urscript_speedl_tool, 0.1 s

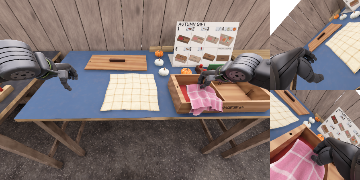R 323 376 386, 0 100 0, -3 0 100, 0, tips 12 38 102, 17 49 105, 3 50 105, -11 45 102, -23 46 92. L -253 300 331, 0 100 9, 1 9 -100, 46, tips 12 -10 104, 18 -68 106, 3 -68 105, -11 -69 102, -23 -70 92. Base. Head 0 46. Camera 482, 0 72 70, 100 0 0

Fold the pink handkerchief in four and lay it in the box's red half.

speedl(in_tool([0.000, 0.000, 0.010, 0.00, 0.00, 0.00]), a=5) # right
rq_move(255) # right
set_thumb([0.000, 0.000, 0.000]) # right
set_index([0.000, 0.000, 0.000]) # right
set_middle([0.000, 0.000, 0.000]) # right
set_ring([0.000, 0.000, 0.000]) # right
set_little([0.000, 0.000, 0.000]) # right
speedl(in_tool([0.000, 0.000, 0.000, 0.00, 0.00, 0.00]), a=5) # left
rq_move(109) # left
set_thumb([0.000, 0.000, 0.000]) # left
set_index([0.000, 0.000, 0.000]) # left
set_middle([0.000, 0.000, 0.000]) # left
set_ring([0.000, 0.000, 0.000]) # left
set_little([0.000, 0.000, 0.000]) # left
set_base([0.000, 0.000, 0.00])
set_head([0.00, 0.00])
